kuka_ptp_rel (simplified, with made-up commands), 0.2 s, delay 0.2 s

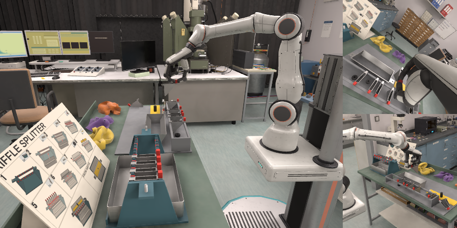R joints 40 1 99 12 64 -71, 544 -265 248, 0 -1 -100, 100 4 0, 0, tips 24 51 154, 26 78 157, 10 64 89, -14 61 80, -31 59 72. Torso joints 415. Base. Camera 610 928 509, -3 -94 -35, -100 3 1

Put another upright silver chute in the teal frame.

PTP_REL {A1 -6.20, A2 -2.87, A3 2.90, A4 -2.56, A5 -3.15, A6 8.05}
